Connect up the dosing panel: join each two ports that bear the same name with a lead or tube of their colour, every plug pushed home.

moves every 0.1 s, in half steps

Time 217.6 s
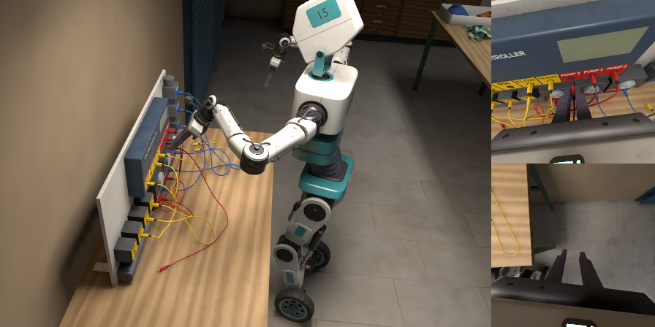C536 R553771799476597506526500597032e644712795 L450753618436577505507500600012e527713549

L494498500
L485498501
L482498503
L485500501
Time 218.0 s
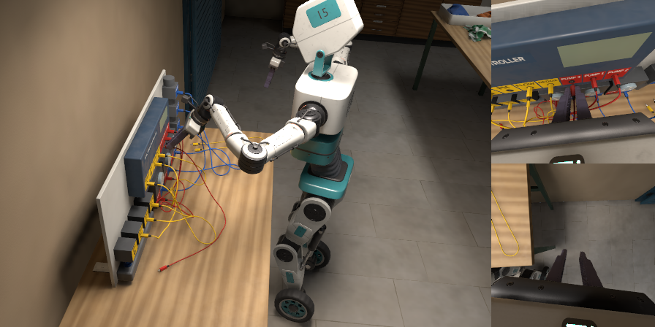C536 R553771799476597506526500597032e644712795 L447753618436577505507500600012e526713550

L485500501
Re498500499 L485500501e494494506
L489500503
hold
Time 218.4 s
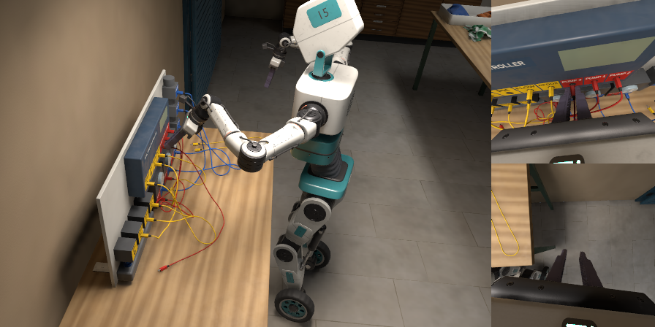C536 R553771799476597506526500597032e643712795 L445753618437577505507500600012e525712551

hold
hold
L489500501501500504500
L485498501
L478496501500500506500
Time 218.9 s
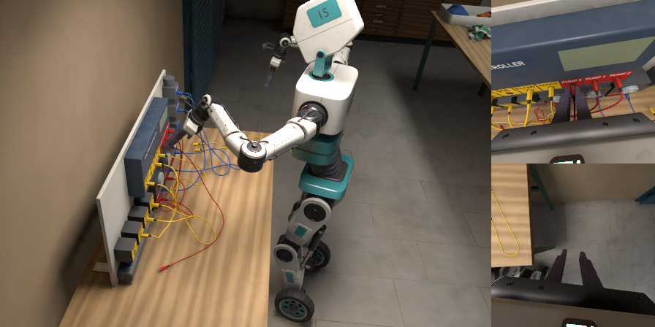C536 R553771799476597506526500597032e644712795 L445753618436577505507500600012e525712551

L472496501501500509500
L475496500503500511500
hold
L485496499500500506500
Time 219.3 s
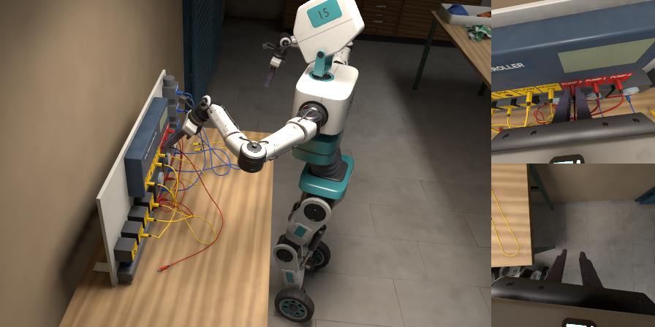C536 R553771799476597506526500597032e644712795 L443753618435575505507500600012e525713551

L491498501499500502500
L497498501501500498500
L502498501501500498500
L502500501
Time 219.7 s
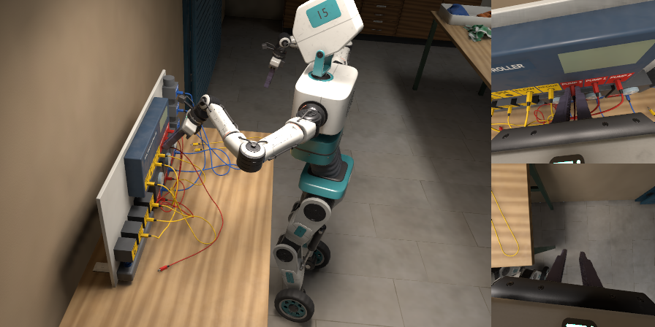C536 R552771799476597506526500597032e643712795 L443753618436576505507500600012e524712551

hold
hold
L502500501500500500520
L500500500
hold
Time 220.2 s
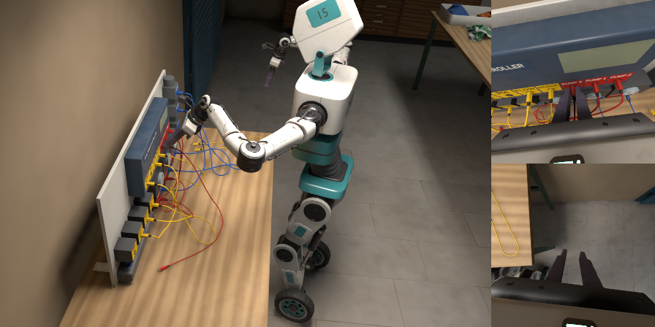C536 R553771799476597506526500597032e644712795 L443753618435576504507500600023e525713551

L504498499
L517492499
L531484496
L549476491
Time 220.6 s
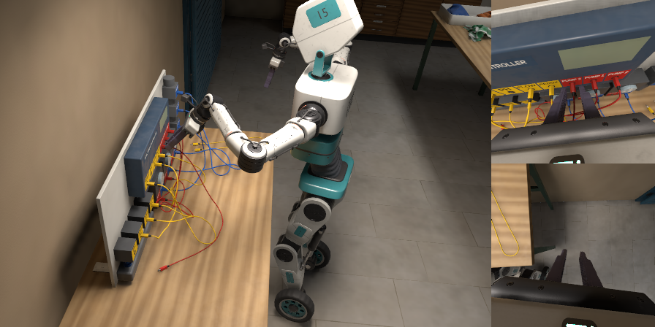C536 R553771799476597506526500597032e644712795 L447751618435576504507500600032e526712550

L565474484500498500500
L569484464500494500500
L564500441501490498500
L558520416501484498500
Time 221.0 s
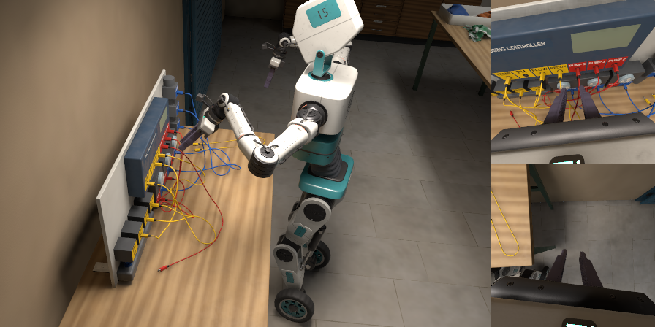C536 R553771799476597506526500597032e644712795 L462748610435576502503500600032e536711542

L551536399499480497500
L541546389499478497500
L531552388500478500500e602500465
L518556388500476500500e590498475
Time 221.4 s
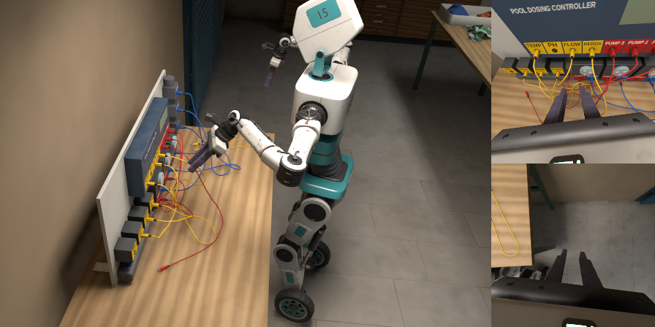C536 R553771799476597506526500597032e644712795 L470756590436577493489500599032e559711532

L508560389500476500500e575498485
L502564387500478500500
L500564386500478500500
L495564389499478497500
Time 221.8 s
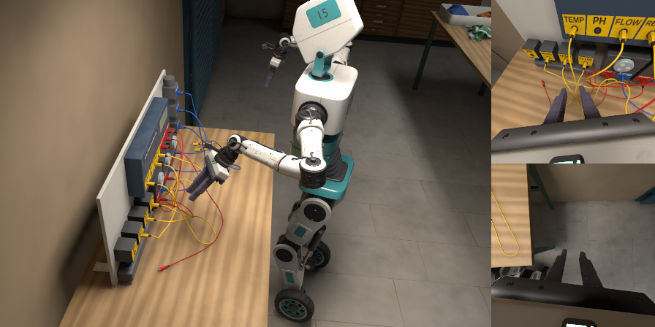C536 R553771799476597506526500597032e644712795 L472771562438576481470500595032e574710530

L489568393499478497500
L479570398500476500500e487506500
L470570401500476500500e468512502
L461570409500478500500e450510504
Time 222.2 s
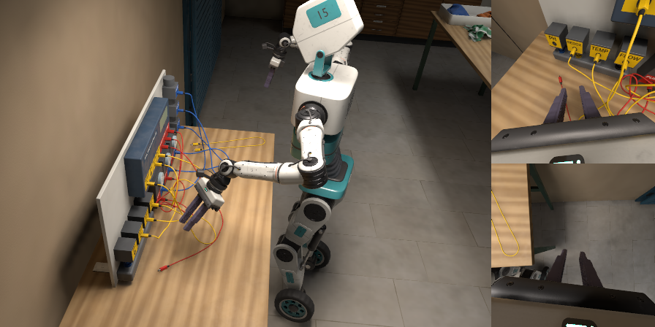C536 R553771799476597506526500597032e644712795 L468786538443577470453500588032e571710530

L457570414500480500500e443510506
L458560429499484502500
L463550448499490502500
L469538466
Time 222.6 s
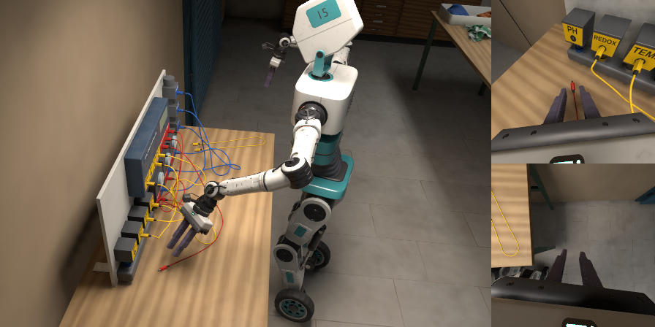C536 R553771799476597506526500597032e644712795 L459800522447577464443500582032e560712532

L475526481500498500500
L482516490
L489510496
L496506499
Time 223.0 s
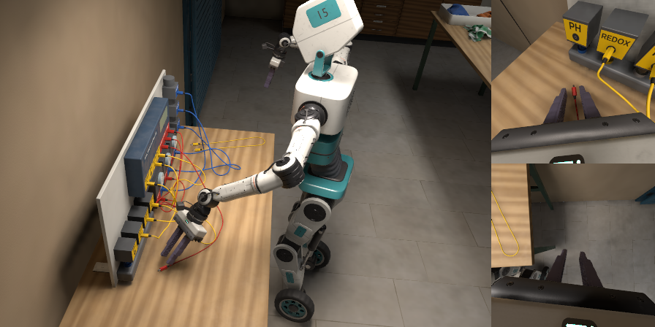C536 R553771799476597506526500597032e644712795 L455805519447577463443500582032e554714534

hold
L500500500
hold
L498502499
L496510499500502500500
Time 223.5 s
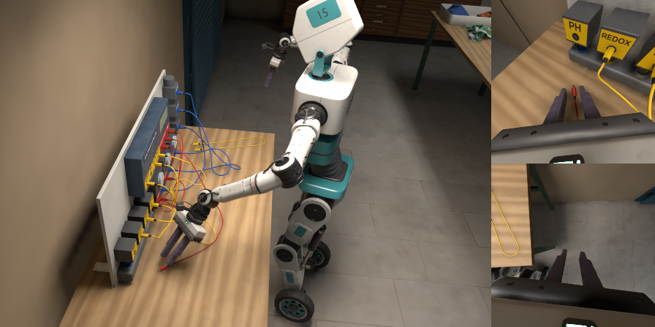C536 R553771799476597506526500597032e644712795 L455805519447577463443500582032e554714534

L493522496500504500500
L491532495500504500500
L493534496500504500500
L497526497
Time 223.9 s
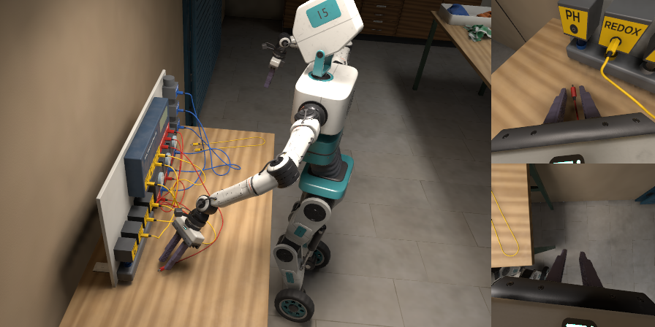C536 R553771799476597506526500597032e644712795 L454811518446577465445500584032e550715535

L499516497
L500508500
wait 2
L500500500500500500468
hold
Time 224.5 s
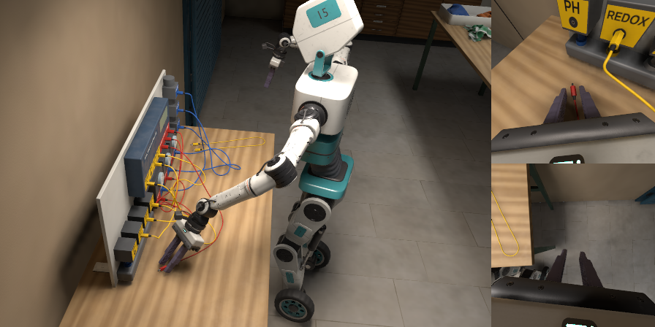C536 R553771799476597506526500597032e644712795 L453814517446577465445500584032e548715536

hold
hold
hold
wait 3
L502494501
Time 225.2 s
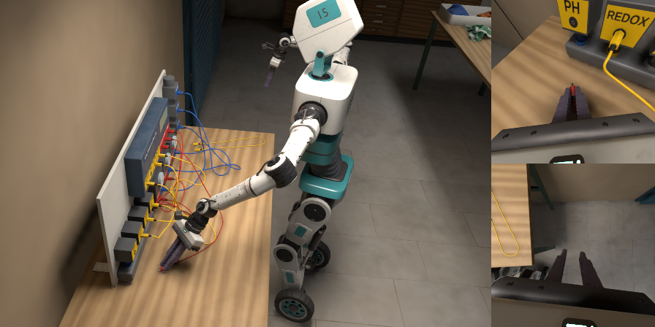C536 R553771799476597506526500597032e644712795 L453814517446577465445500584012e548715536

L503486503
L505472504
L508462507
L517462518500502500500
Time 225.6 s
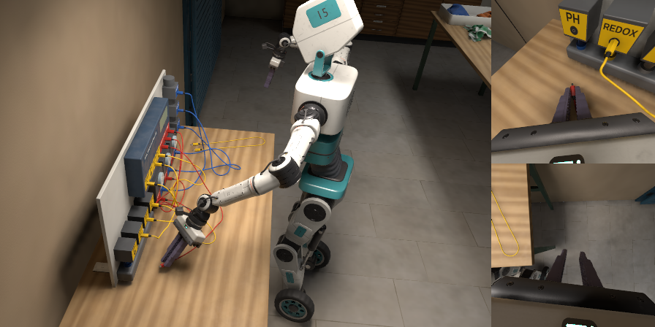C536 R553771799476597506526500597032e643712795 L455808518446577465445500584012e553714534

L526464530500504500500
L537470542500506500500
L545476555500508500500e547496486
L551482563500510500500
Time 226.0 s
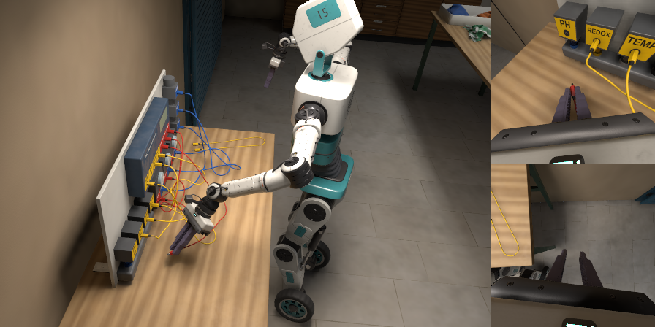C536 R553771799476597506526500597032e643712795 L461802526445577467448500586012e562712532

L552484566500510500500
L554484566501510498500
L554484566501510498500
L552484566500510500500
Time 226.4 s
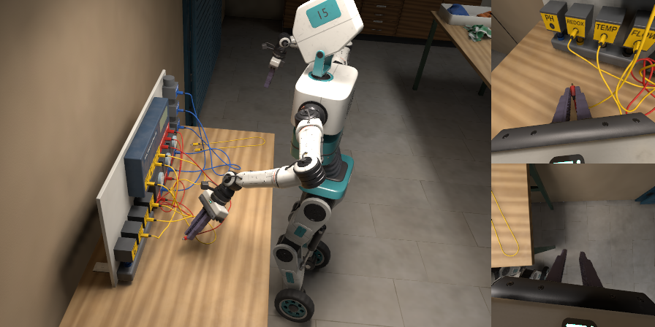C536 R553771799476597506526500597032e643712795 L474797543442577472456500590012e571710530

L552486566500510500500e535500497
L554486566501510498500
L553484570503510497500
L553486576505506491500
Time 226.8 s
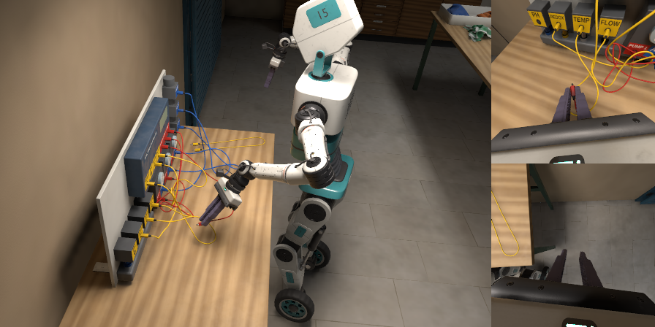C536 R553771799476597506526500597032e643712795 L486794558441577477463500593012e578709530

L552488585508498482500
L550492597512492470500
L548494609515488463500
L539496616515492463500
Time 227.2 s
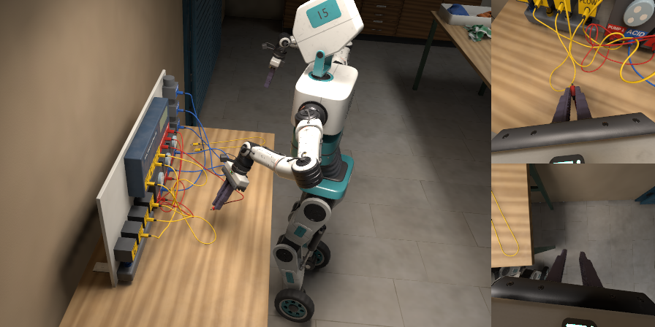C536 R553771799476597506526500597032e643712795 L497791579458589481458500591012e565711531

L529500621512502470500
L516508623508514482500
L505512624506522489500
L499514624504526495500e386514570
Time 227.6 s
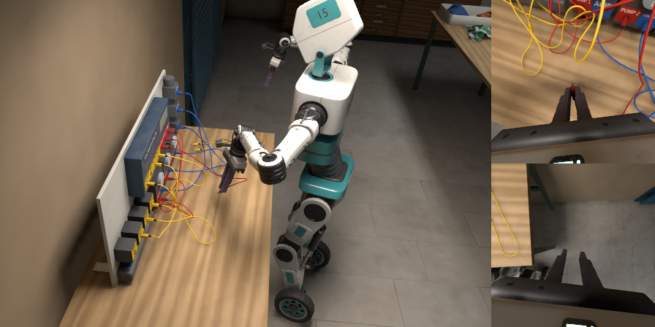C536 R553771799476597507526500597032e643712795 L501793606472595489466501594012e538716541

L497514623503530497500e394510585
L492512620502530501500e405508589
L485514615501528503500
L461512605501524511500
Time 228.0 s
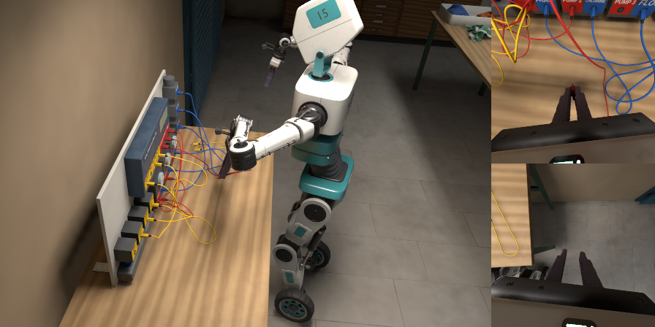C536 R553771799476597507526500597032e643713795 L499796632471596496487500599012e516718561

L438512591500520519500
L413512578501518530500
L397512569501516536500e474514559
L391510563503512537500e480512553
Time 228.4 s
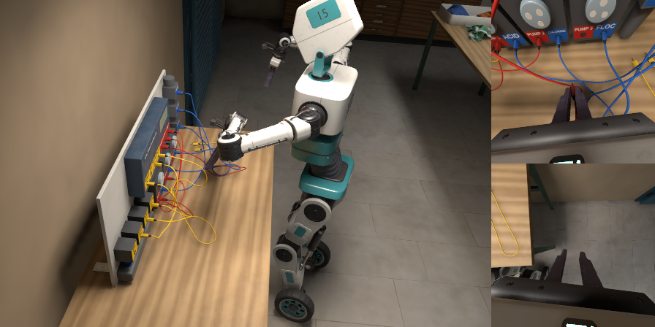C536 R553771799476597507526500597032e643712795 L481799650452588500501501600012e507722578

L391506556504510533500e486514542
L402504541503508524500e491514533
L413502526501506517500e494508523
L430500513e496498511
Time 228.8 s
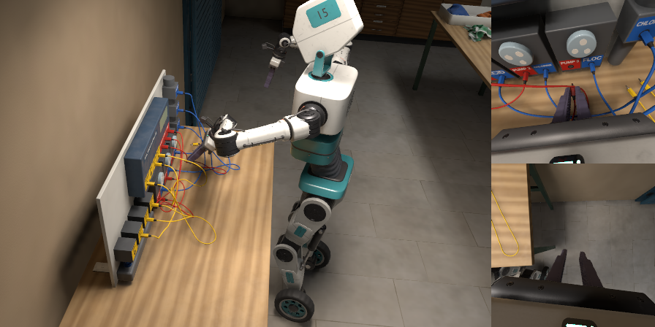C536 R553771799476597506526500597032e644712795 L460800660437578504507500600012e504724586

L451500503
L470500501
L487500500
L496500499
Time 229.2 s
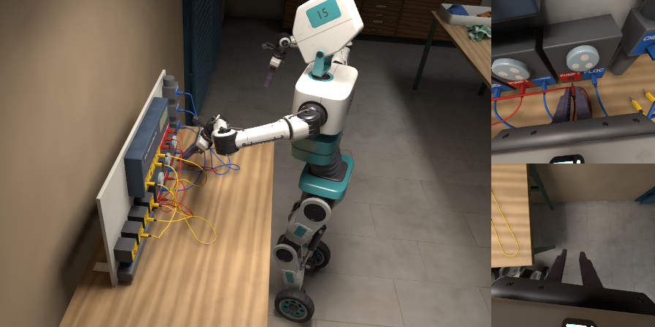C536 R553771799476597506526500597032e644712795 L453800661436577505507500600012e504724587

hold
hold
hold
L492500499
L483500501
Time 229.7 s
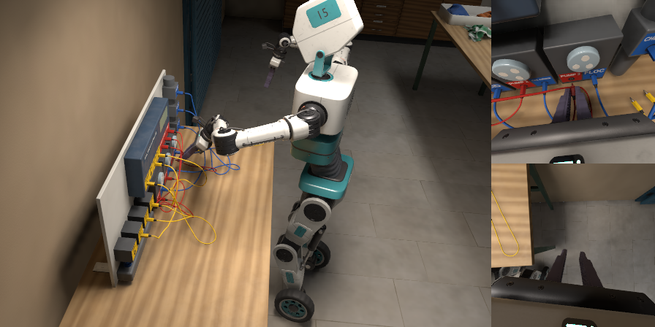C536 R553771799476597506526500597032e644712795 L452800661436577504507500600012e504724587

L480500502
L483500501
L485500501
L485500501
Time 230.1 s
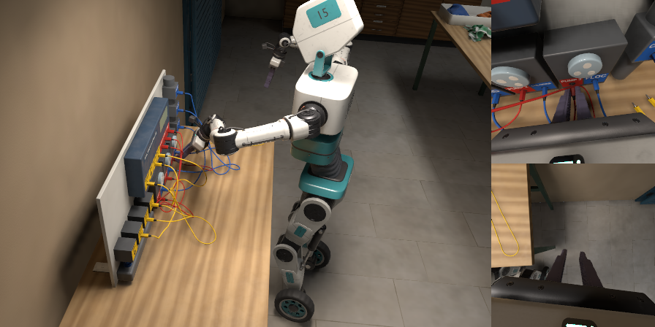C536 R553771799476597506526500597032e643712795 L449800661436577504507500600012e504724588

L487500502
L489500501
L489500501
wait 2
L484498499501500504500
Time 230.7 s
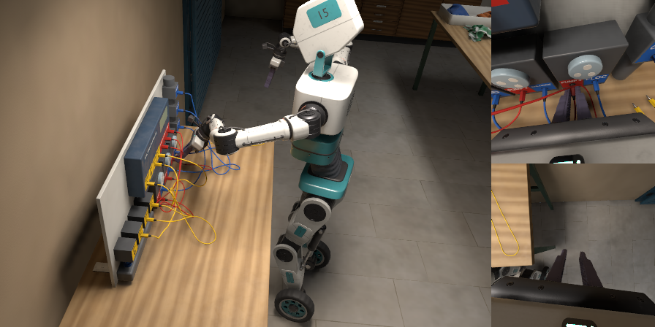C536 R553771799476597506526500597032e644712795 L448800661437578504507500600012e504724588

L479496499502500507500
L471494499501500509500
L465492497501500511500
L468492496501498511500
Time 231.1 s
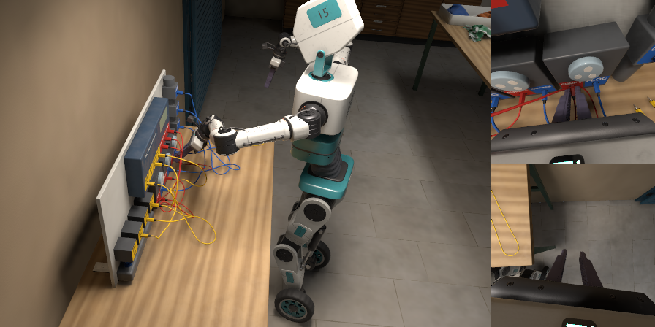C536 R553771799476597506526500597032e644712795 L447800661436576505508500600012e504724588

L472492497
L477494499502498507500
L484496499501498504500
L492498499499500502500
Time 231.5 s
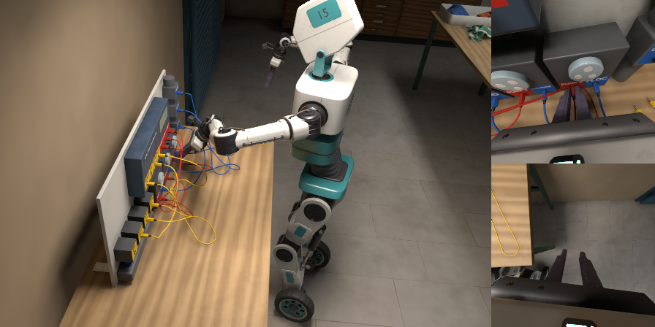C536 R553771799476597506526500597032e644712795 L447800661436577505508500600012e504724588

L496500501500500500500
L497500501
hold
hold
L500500500500500500520
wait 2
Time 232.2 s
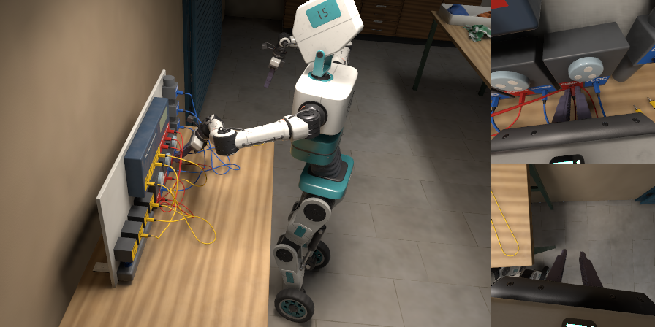C536 R553771799476597506526500597032e643712795 L447800661436577505508500600016e504724588

L504498499
L515492499e499488496
L528484497
L550476496
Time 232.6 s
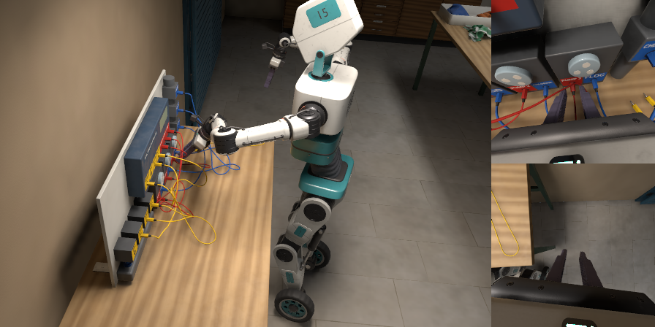C536 R553771799476597506526500597032e644712795 L452797661436577505508500600032e504723587

L569470496501500498500
L586468501500500494500
L599472508499498491500e496484507
L611480516498496487500
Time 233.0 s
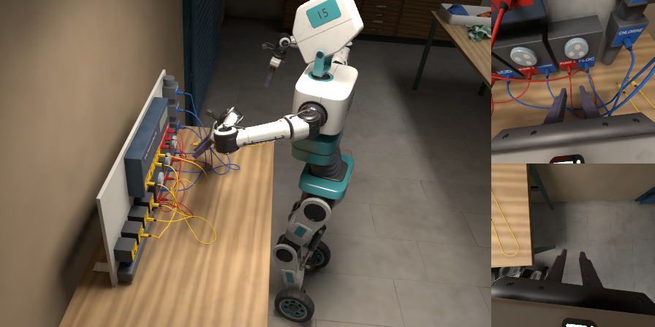C536 R553771799476597506526500597032e643712795 L468791661439579505507500600032e504720585

L620484521498496480500
L625486523497496478500
L625488525496496480500e488500561
L614492538497498482500e489500577
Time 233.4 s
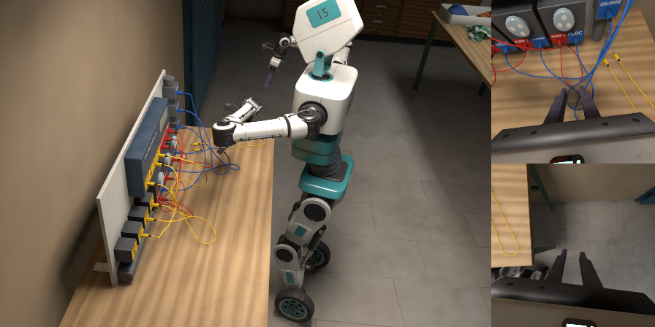C536 R552771799476597506526500597032e643712795 L498787667451587502505500600032e502720595

L597496556499498485500
L570506574499496489500
L542514590501496496500
L502520589501496504500
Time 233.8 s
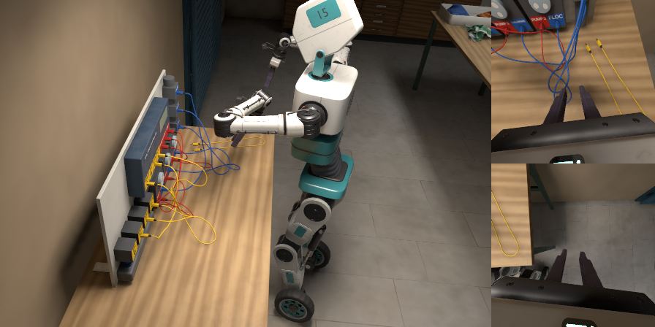C536 R553771799476597506526500597032e643712795 L511789685456590501502500600032e502724617

L461524580501498511500e513504568
L424528563501498515500e510500541
L398528553502498520500e508500528
L388528545501498522500
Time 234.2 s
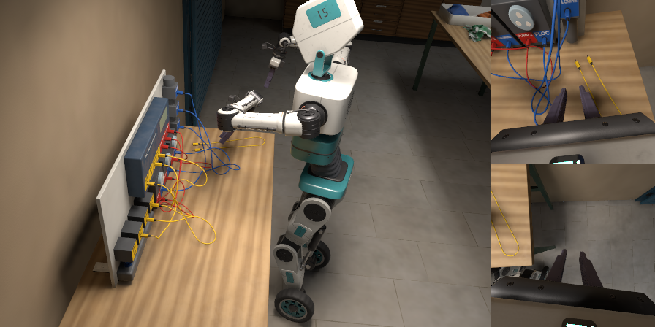C536 R553771799476597507526500597032e643712795 L493795698445584499499501600032e504725629

L389528541501498522500
L408528530503500518500
L426528520502500513500
L446526510e504508506
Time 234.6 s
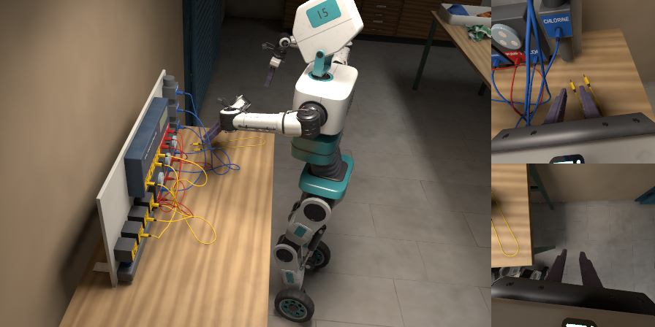C536 R553771799476597506526500597032e643712795 L475802704436577498497500600032e506728634

L461524502
L475518500
L486512497
L494504498
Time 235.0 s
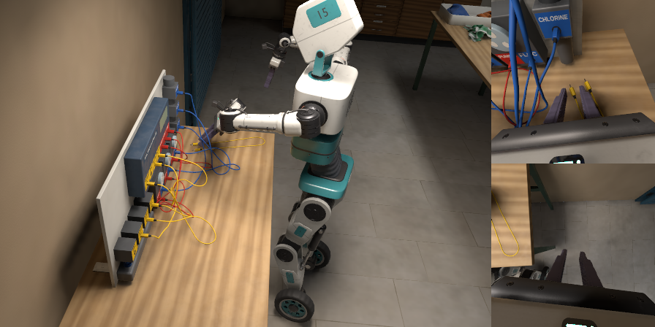C536 R553771799476597506526500597032e644712795 L470805704436577498498500600032e507730634

L498502499
hold
hold
L501500498500488500500
L501502498500476500500
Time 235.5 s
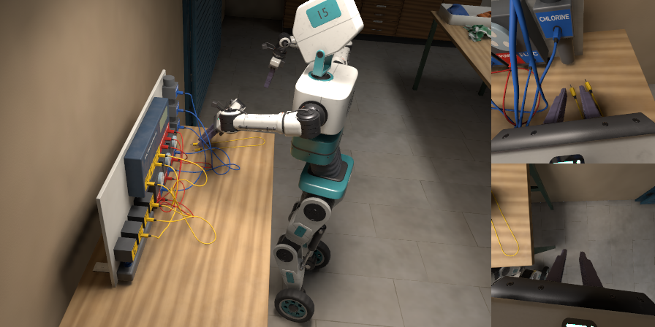C536 R553771799476597506526500597032e644712795 L470805704436577496494500600032e507730635

L498508499500468500500
L495516496500466500500
L491528497500480500500
L489536496500494500500
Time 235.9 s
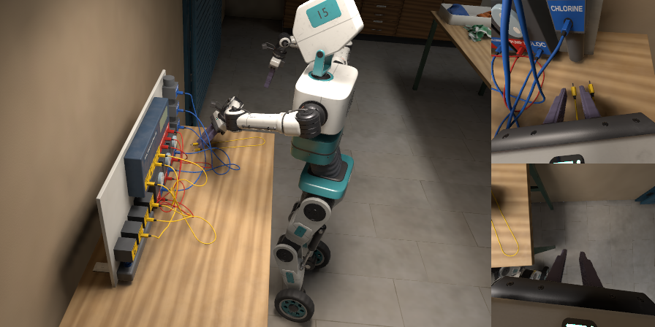C536 R553771799476597506526500597032e644712795 L469809703439577483473500596032e512734643

L492530497
L498520499
L500510500
hold
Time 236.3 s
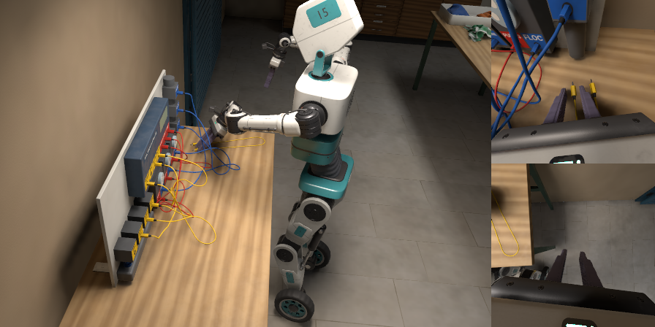C536 R553771799476597506526500597032e644712795 L468814703438577483473500596032e514737644

L500500500
L500500500500500500468
hold
hold
hold
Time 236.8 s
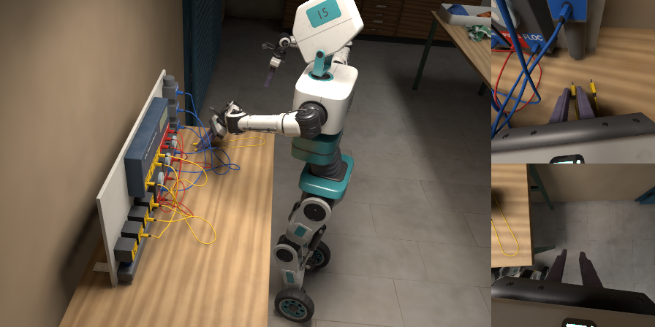C536 R553771799476597506526500597032e644712795 L468814703438577483473500596013e514737644

hold
hold
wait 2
L504490501e496488501
L508478501
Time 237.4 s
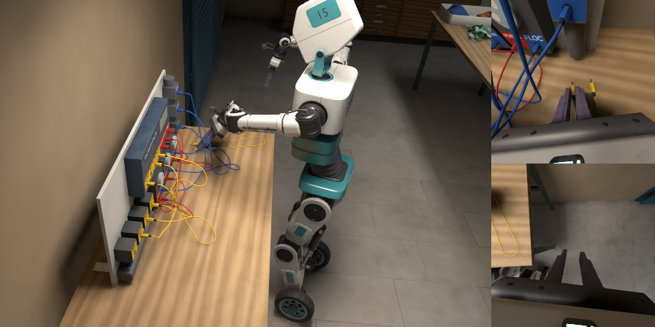C536 R553771799476597506526500597032e644712795 L469812703438577483473500596012e513736644

L515458499500502500500
L525442496501504498500
L542426489501506498500
L558418479499510497500e473454466
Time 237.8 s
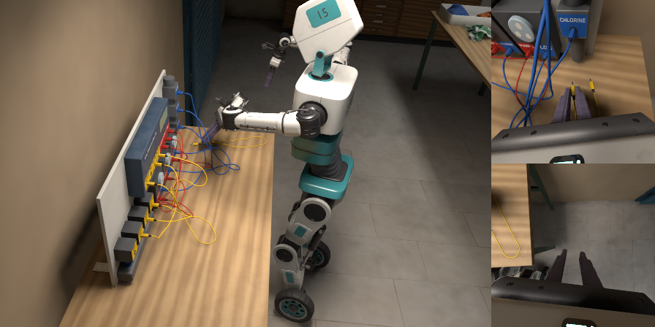C536 R552771799476597506526500597032e644712795 L476798701438577486477499597012e509730639

L568412472499514497500e474446464
L577412466499518497500
L579410465499518497500e482434466
Re502500501 L579410465499516496500e491398482
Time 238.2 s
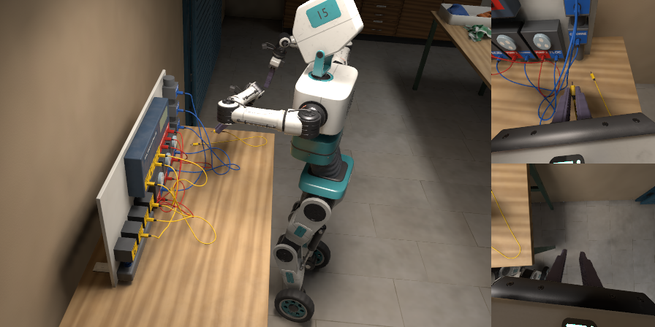C536 R552771799476597506526500597032e644712795 L493778694438578496491499600012e504717630

L577410465497516495500e504368489
L571414458497514497500e516362484
L548420444498502499500e517382468
L522424427498492499500e522398453
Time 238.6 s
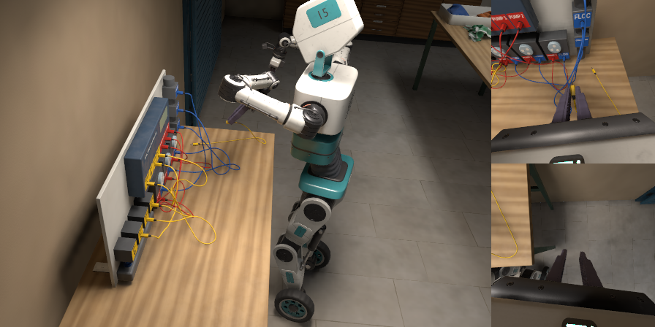C536 R553771799476597506526500597032e643712795 L506760684438579499498499600012e506690626

L492430411497480501500e516422432
L471436398499472504500e523430419
L462438393498468506500e530432411
L460436392498466506500e536438411
